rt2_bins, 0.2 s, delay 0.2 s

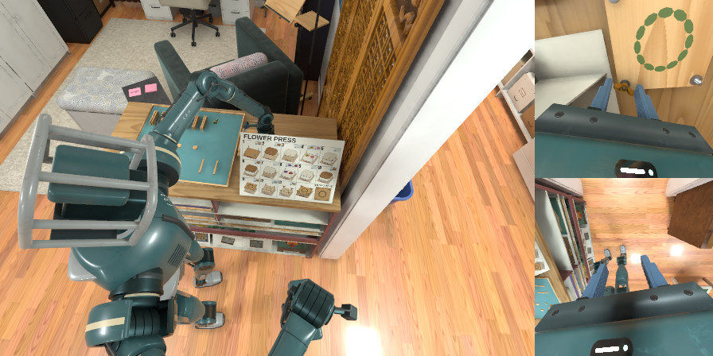R 421 -245 1242, 0 0 -100, -1 -100 0, 58. L 442 491 932, -1 -6 -100, 57 82 -6, 40. Base. Camera 330 -289 1952, 9 51 -85, 99 -15 1

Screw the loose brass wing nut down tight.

0 128 128 128 128 128 128 121 128 128 128 128 131 187 179 128 128 128
